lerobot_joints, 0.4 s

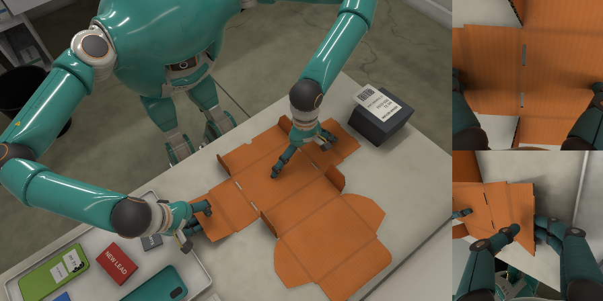R joints 94 81 -56 96 -65 72 -56, 550 -212 32, 1 51 -86, 1 -86 -51, 23, tips 0 -21 146, 12 20 147, -12 20 146. L joints 133 60 -101 106 -90 68 -15, 550 118 -2, 18 2 -98, 1 -100 -2, 126, tips 0 102 125, 12 -103 128, -12 -102 128. Torso joints 295. Base. Camera 820 -270 794, -45 24 -86, 55 84 -5
{"right_j1.pos": 93.8, "right_j2.pos": 80.7, "right_j3.pos": -55.9, "right_j4.pos": 96.4, "right_j5.pos": -65.2, "right_j6.pos": 71.8, "right_j7.pos": -55.7, "right_grip.pos": 19, "right_thumb_x.pos": 0.0, "right_thumb_y.pos": -20.8, "right_thumb_z.pos": 145.6, "right_index_x.pos": 11.5, "right_index_y.pos": 19.6, "right_index_z.pos": 146.6, "right_middle_x.pos": -11.5, "right_middle_y.pos": 19.8, "right_middle_z.pos": 146.5, "left_j1.pos": 132.9, "left_j2.pos": 59.7, "left_j3.pos": -101.3, "left_j4.pos": 105.8, "left_j5.pos": -89.5, "left_j6.pos": 68.4, "left_j7.pos": -15.1, "left_grip.pos": 100, "left_thumb_x.pos": 0.0, "left_thumb_y.pos": 102.4, "left_thumb_z.pos": 125.2, "left_index_x.pos": 11.5, "left_index_y.pos": -102.6, "left_index_z.pos": 128.4, "left_middle_x.pos": -11.5, "left_middle_y.pos": -102.3, "left_middle_z.pos": 128.4, "t1.pos": 295.0, "forward.pos": 0.0, "left.pos": 0.0, "turn_left.pos": 0.0}

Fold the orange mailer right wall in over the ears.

{"right_j1.pos": 99.9, "right_j2.pos": 78.1, "right_j3.pos": -54.5, "right_j4.pos": 98.4, "right_j5.pos": -66.0, "right_j6.pos": 74.8, "right_j7.pos": -47.8, "right_grip.pos": 19, "right_thumb_x.pos": 0.0, "right_thumb_y.pos": -20.4, "right_thumb_z.pos": 145.8, "right_index_x.pos": 11.5, "right_index_y.pos": 18.9, "right_index_z.pos": 146.7, "right_middle_x.pos": -11.5, "right_middle_y.pos": 19.9, "right_middle_z.pos": 146.4, "left_j1.pos": 132.0, "left_j2.pos": 58.8, "left_j3.pos": -102.0, "left_j4.pos": 105.4, "left_j5.pos": -90.3, "left_j6.pos": 67.9, "left_j7.pos": -14.3, "left_grip.pos": 100, "left_thumb_x.pos": 0.0, "left_thumb_y.pos": 99.3, "left_thumb_z.pos": 128.2, "left_index_x.pos": 11.5, "left_index_y.pos": -102.0, "left_index_z.pos": 128.1, "left_middle_x.pos": -11.5, "left_middle_y.pos": -95.6, "left_middle_z.pos": 132.8, "t1.pos": 294.6, "forward.pos": 0.0, "left.pos": 0.0, "turn_left.pos": 0.0}
